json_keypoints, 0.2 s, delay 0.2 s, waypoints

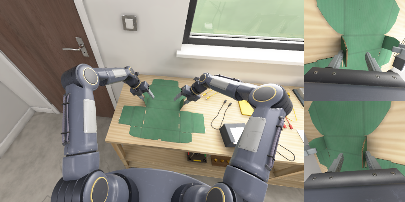R 605 -111 66, 1 51 -86, -2 -86 -51, 60. L 610 93 66, -1 -52 -86, -2 -86 52, 60. Base. Head 6 52. Camera 49 8 766, 61 7 -79, 11 -99 0
{"right": {"points": [604.3, -172.8, 169.5, 606.4, -77.2, 86.7, 604.6, -145.7, 45.9]}, "left": {"points": [611.0, 154.6, 169.1, 609.1, 58.5, 86.9, 611.0, 127.0, 45.7]}, "base": [0.0, 0.0, 0.000], "head": [0.106, 0.910]}

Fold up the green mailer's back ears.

{"right": {"points": [605.0, -129.5, 146.1, 607.0, -33.7, 63.6, 605.1, -102.0, 22.7]}, "left": {"points": [610.1, 113.3, 145.1, 608.1, 14.9, 65.6, 610.1, 82.0, 22.6]}, "base": [-0.3, 0.2, 0.000], "head": [0.104, 0.910]}
